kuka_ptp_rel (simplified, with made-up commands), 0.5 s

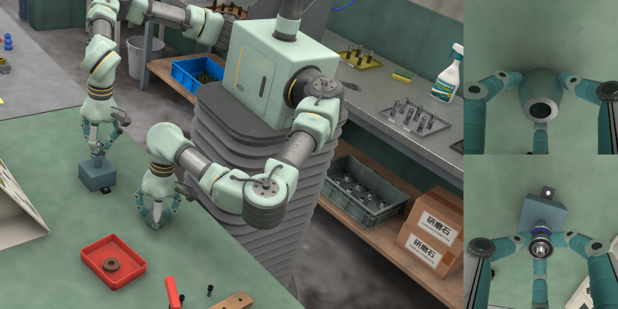R joints 105 20 -109 93 -103 90 -130, 512 -72 120, 0 0 -100, 99 -13 0, 25, tips 0 -20 146, 17 11 145, -19 9 146. L joints 73 35 -83 113 -141 113 100, 437 136 17, 0 0 -100, 50 87 0, 48, tips 0 32 146, 28 -16 146, -28 -16 146. Torso joints 335. Base. Camera 943 969 874, -54 -64 -54, -82 55 18

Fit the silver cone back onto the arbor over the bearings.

R: PTP_REL {A1 0.57, A2 0.15, A3 0.18, A4 0.42, A5 0.21, A6 0.42, A7 0.26}
R: GRIP(36.4)
R: SET_thumb({thumb_x 0.0, thumb_y -24.0, thumb_z 8.7})
R: SET_index({index_x 24.7, index_y 14.4, index_z 12.0})
R: SET_middle({middle_x -25.9, middle_y 14.6, middle_z 12.9})
L: PTP_REL {A1 0.00, A2 0.10, A3 0.01, A4 0.44, A5 -0.12, A6 0.10, A7 0.28}
L: GRIP(33.2)
